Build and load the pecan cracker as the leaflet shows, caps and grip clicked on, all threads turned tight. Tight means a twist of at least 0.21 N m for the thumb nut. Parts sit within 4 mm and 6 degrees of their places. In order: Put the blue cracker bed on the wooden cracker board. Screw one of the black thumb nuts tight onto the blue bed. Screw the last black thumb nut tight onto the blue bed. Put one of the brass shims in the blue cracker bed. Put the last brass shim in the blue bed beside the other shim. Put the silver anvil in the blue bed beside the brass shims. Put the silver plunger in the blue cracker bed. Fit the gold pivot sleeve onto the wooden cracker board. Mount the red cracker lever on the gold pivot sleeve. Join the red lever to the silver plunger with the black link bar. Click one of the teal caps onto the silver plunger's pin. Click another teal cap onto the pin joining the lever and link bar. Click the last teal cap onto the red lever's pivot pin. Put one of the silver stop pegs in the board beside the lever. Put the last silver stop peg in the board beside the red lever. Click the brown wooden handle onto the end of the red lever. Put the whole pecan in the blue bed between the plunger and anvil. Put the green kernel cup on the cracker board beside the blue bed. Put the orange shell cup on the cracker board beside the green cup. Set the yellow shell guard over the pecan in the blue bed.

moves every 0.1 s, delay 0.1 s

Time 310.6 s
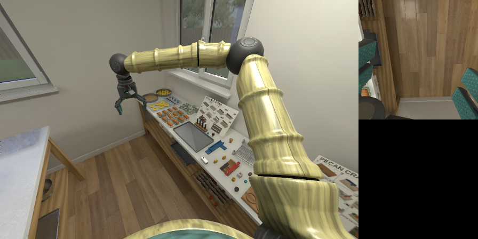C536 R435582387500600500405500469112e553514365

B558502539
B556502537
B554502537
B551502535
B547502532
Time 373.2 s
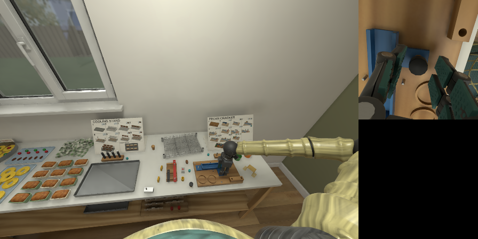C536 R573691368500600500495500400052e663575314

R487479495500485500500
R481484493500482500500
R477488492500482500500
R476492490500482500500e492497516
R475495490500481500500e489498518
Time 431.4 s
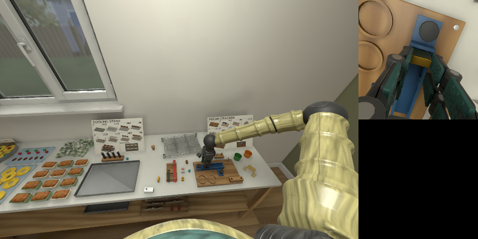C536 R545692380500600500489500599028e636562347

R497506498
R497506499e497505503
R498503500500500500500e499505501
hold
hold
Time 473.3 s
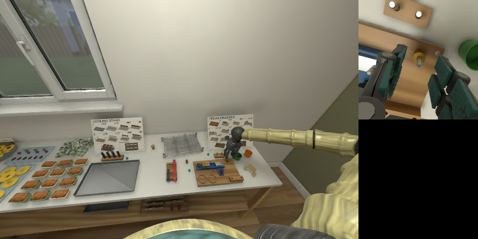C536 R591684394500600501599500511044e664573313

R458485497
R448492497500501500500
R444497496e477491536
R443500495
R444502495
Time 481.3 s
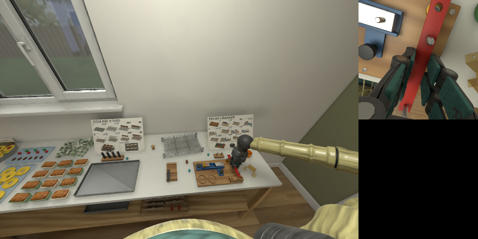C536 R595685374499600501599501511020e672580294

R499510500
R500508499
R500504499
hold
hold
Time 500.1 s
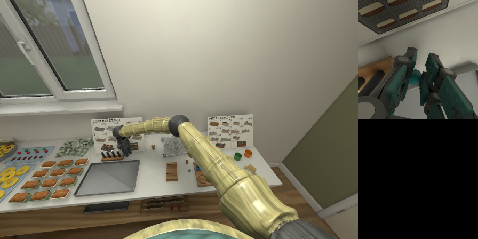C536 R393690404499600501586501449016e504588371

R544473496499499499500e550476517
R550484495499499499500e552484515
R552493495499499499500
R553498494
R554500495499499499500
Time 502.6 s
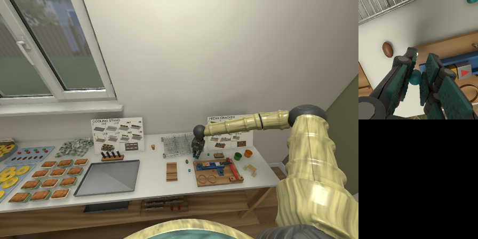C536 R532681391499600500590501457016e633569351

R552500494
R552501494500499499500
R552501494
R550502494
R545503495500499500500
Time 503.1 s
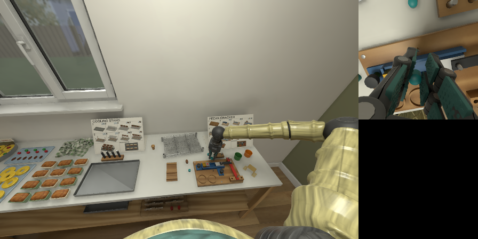C536 R561681389500600501591501459016e653571330

R534504496
R522504497
R510503499
hold
R499499500500500499500
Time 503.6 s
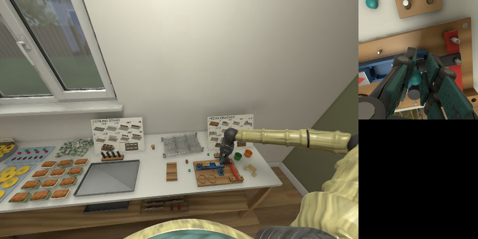C536 R578684387499600500591501459016e662573317

hold
R499500499
R499505498
R499509497
R499510498
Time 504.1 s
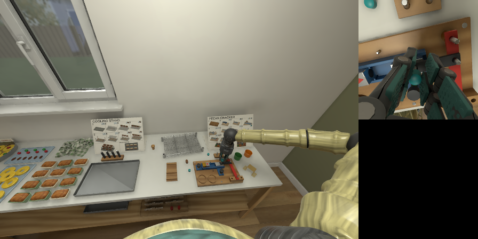C536 R578684387500600500591500459016e661573318

R499510499
R499510500
R499509500
R499506500
R499506500501500499500
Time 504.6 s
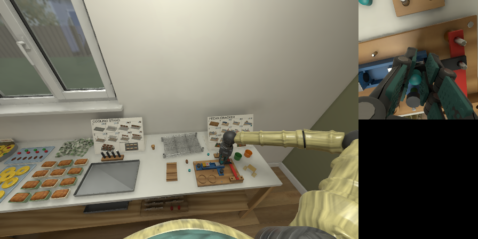C536 R578689387500600500591500460016e660574321

hold
R500506500
R500505500
R500501500
R500496500
hold
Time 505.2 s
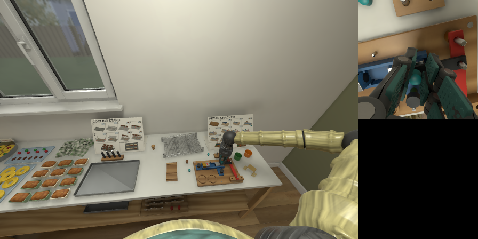C536 R578689387501600500592500460016e660574320

hold
hold
R499496500
R499495500
hold
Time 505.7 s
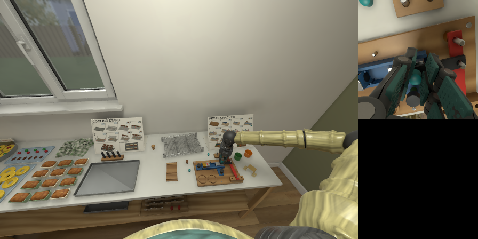C536 R578688387501600501591499460016e660573319

hold
hold
R499502499
R499505499500500500510
R499504500500500500508
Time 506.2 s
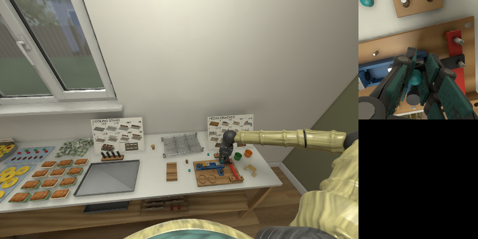C536 R577688387501600501591499460016e660573319

hold
R500499499
hold
hold
hold
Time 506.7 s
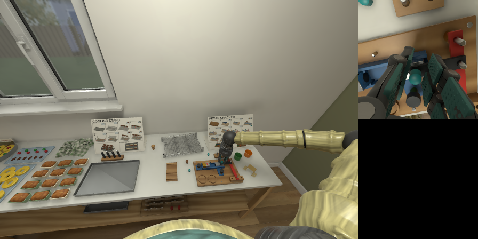C536 R578689387501600501591500460025e660573320

R499489500
R498479500
R490475498
R479476497
R463483496e489495519
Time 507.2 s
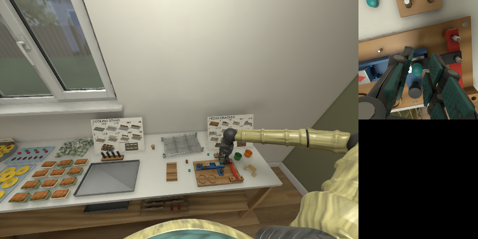C536 R575680386501600501591500459025e660572319

R450490495
R445497493
R445500493
R446501493
R446502493e465497538
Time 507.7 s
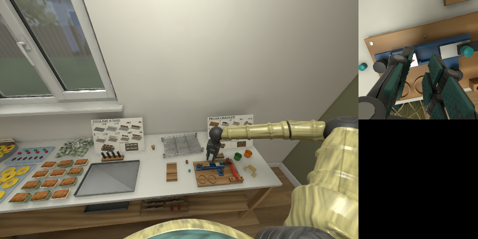C536 R551678383501600501591499460025e649570335

R447502493e465501535
R451502493
R462501495
R475501496
R488500498
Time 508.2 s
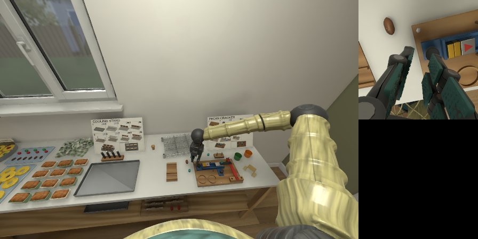C536 R525679379501600501591499460025e630568353

hold
hold
B500500499
B500500490
B500500475
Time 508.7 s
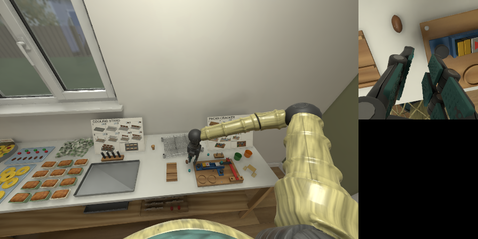C536 R521679379501600501591499460025e628568354

B500500458
R502500499 B500500446
R502500499 B500500438
B500500436
R500499499 B500500441
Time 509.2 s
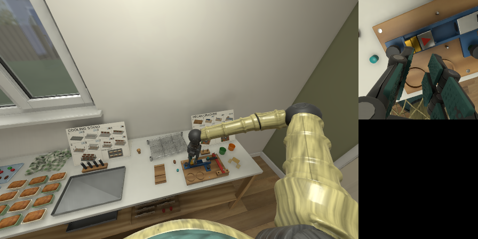C536 R522679379501600501591500460025e631568352

R499499499 B500500450
B500500464
R498500500 B500500481
R497500500
hold
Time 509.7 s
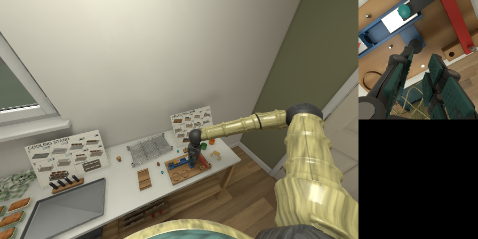C536 R522679379500600501591500460025e627568355

hold
hold
R490500498500499500518
R478501496500498500500
R464502494500497500500
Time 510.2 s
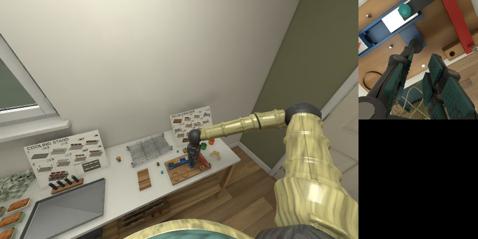C536 R520679379501600501592500460025e625568356

R455503492500496500500
R451503490500496500500e457504525
R450503490500496500500e454505524
R449504491500496500500e454507522
R448505491500495501500e451507520
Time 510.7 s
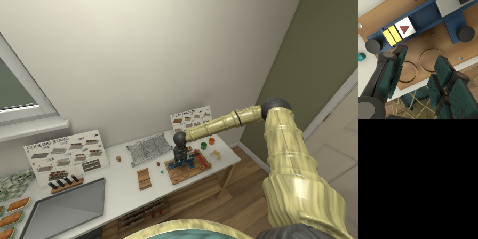C536 R497680374501600500594499467043e604569369

R450510490500495501500
R450512491500495501500
R457522492500496500500
R467527494500496500500
R481525496500497501500
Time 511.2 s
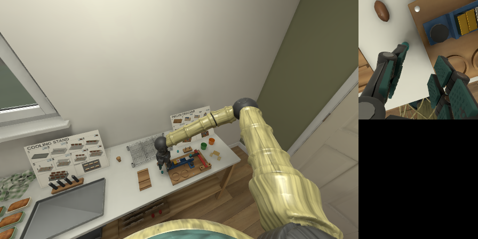C536 R468689369501600500597499476043e573577379

R492519498500498501500
R498511499
hold
hold
R501499501
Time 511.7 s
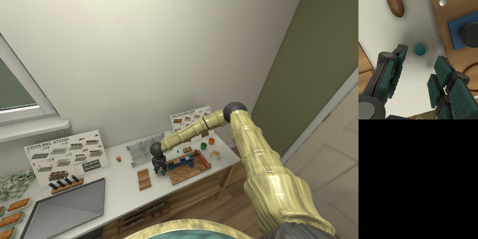C536 R464696367501600500598499478043e569580379

R501500501500500501487
R502506504
R502512508e501511499
R501516509
R501518507
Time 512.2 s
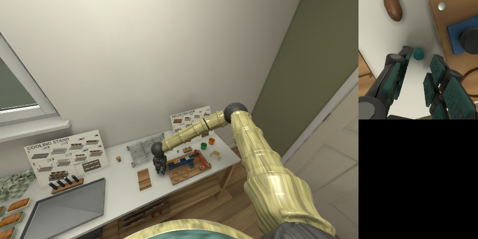C536 R465699370500600500598500478030e570583379

R500516504
R500511501
R500506499
hold
hold
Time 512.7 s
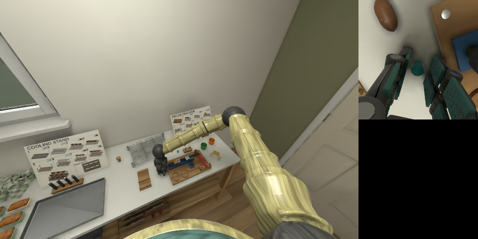C536 R465706372500600500598500478030e569586379

R500500500501500500471
hold
R500500500500500500500
hold
hold
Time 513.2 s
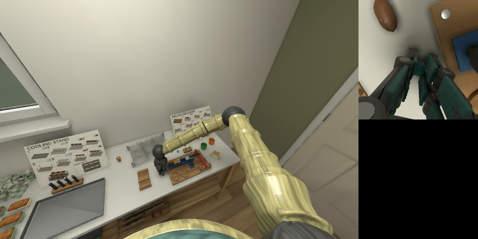C536 R465706372500600500598500478013e569586379

hold
R500491499
R500480500500499500500
R503469501500495500500
R507461503500492500500
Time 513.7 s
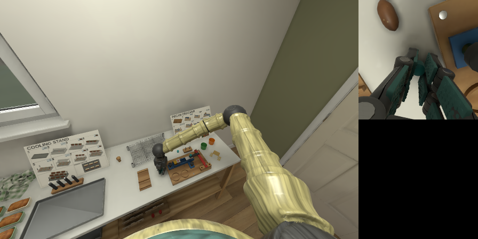C536 R465702372499600500598501479013e570584379

R517459508500491500500
R527463513499490499500
R535473517499489500500e538482490
R541483520500490500500e544489487
R545492521500490500500e543494485
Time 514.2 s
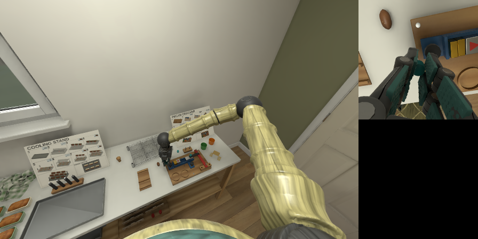C536 R479683378499600500600501498013e590570374

R546498521500490499500e539497485
R545500521500490499500
R545501522500490499500
R546502521500490500500
R546501521501490500500
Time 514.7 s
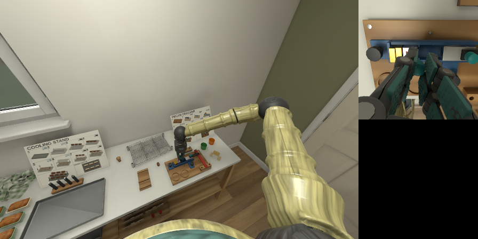C536 R504681391499600500598500518013e611567365

R545502520501489500500e533502481
R544501521500490499500e529503482
R542502520500491499500
R538502518500491500500
R529502514501493500500
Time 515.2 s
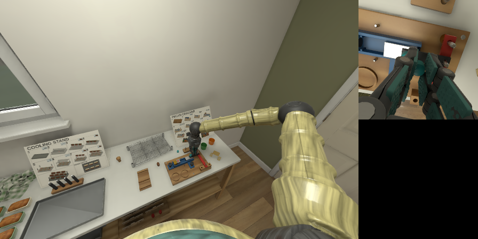C536 R528682402499600500593501536013e626568356

R519502508501496499500
R509501504500498499500
hold
hold
hold
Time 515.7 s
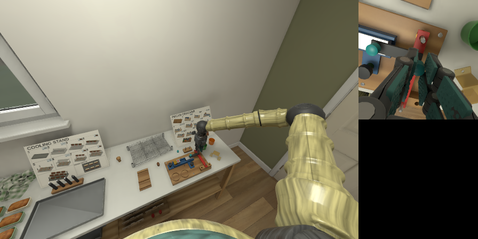C536 R535683406500600500591500541013e629568354

R498505498
R497510497
R497511498
R498509499501500500500
R499508499
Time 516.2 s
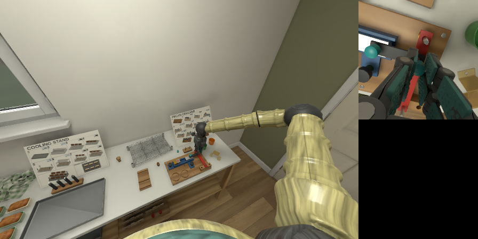C536 R535687405500600501591500541013e627570355

R500508499
R499508499
R499508500
hold
R499507500
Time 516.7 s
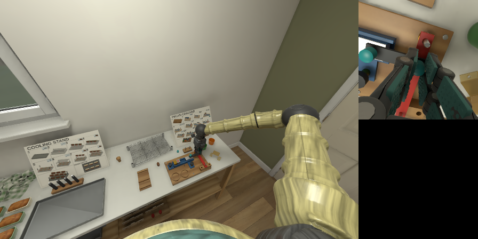C536 R534690405500600501591500541013e626571356

hold
hold
R499502500
R499497500
hold
R499497499
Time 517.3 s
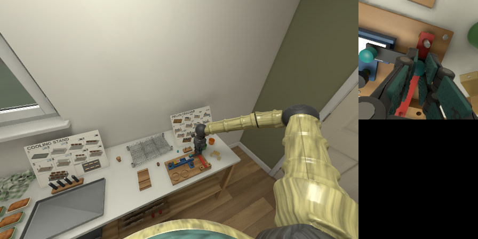C536 R534689405500600501591500541013e627570355

R499497499
hold
hold
hold
R500501499
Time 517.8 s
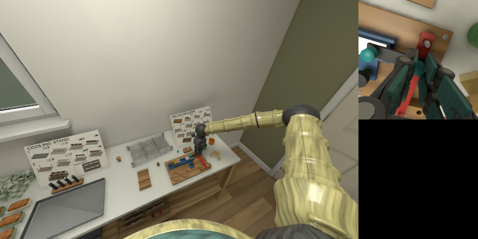C536 R534689405500600501591500541013e627570355

R500502499500500500512
hold
R499500500
hold
hold
hold
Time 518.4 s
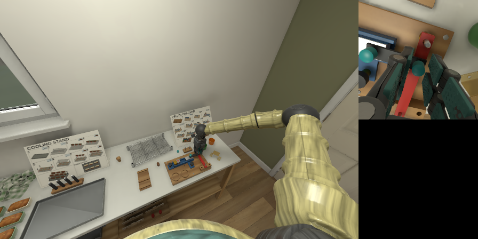C536 R534689405500600501591500541025e627570356

R500490500500500500517
R498481500
R491477502500503500500e498494501
R481479505500506500500e490495507
R468487510499508499500e477496516
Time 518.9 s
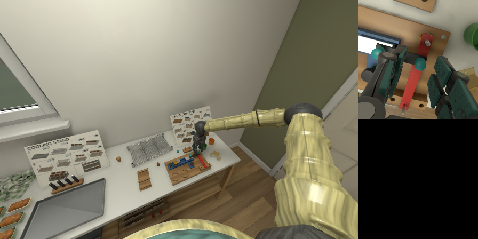C536 R530681406499600501593500537042e626568356

R457495513499509499500
R452501514500510500500
R452505513500510500500
R454511513500510500500
R456516513500510500500
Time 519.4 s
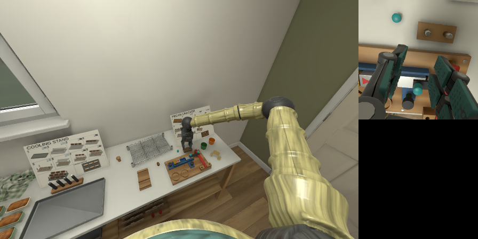C536 R508680413500600500598500521042e608567367

R464525511500510500500e463517516
R472530508501509500500e470520512
R484527503501507501500
R494519501501504501500
R500509500501502500500
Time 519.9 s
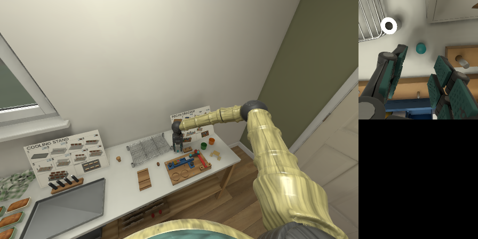C536 R493694417500600499600500505042e589575374

hold
R500500500
hold
R501501500500500500487
R501505504
R500511508500500501500
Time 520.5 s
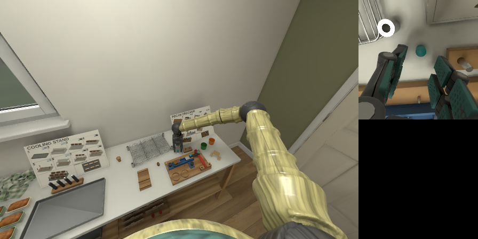C536 R493696417501600500600499504042e588577375

R499517508
R499519506
R500516504
R500511501
hold
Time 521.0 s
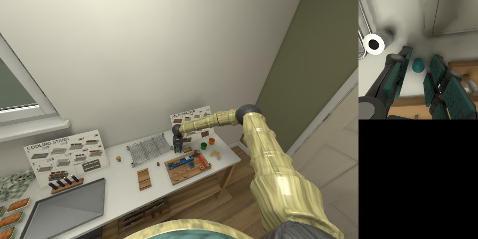C536 R493704420500600500600500504029e585582375

hold
hold
R500500500500500500471
hold
hold
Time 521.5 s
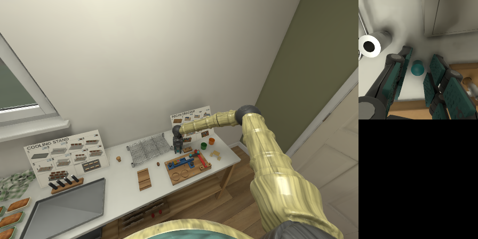C536 R493706421500600500600500504017e585583376

hold
hold
hold
R499490499
R500477499500498500500
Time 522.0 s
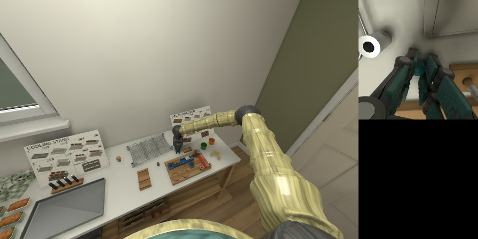C536 R493705420500600500600500504013e585583376

R504463499500494500500
R509455498500491500500
R521456495500489500500e531477489
R535464493499489500500e541483484
R546479491499489500500
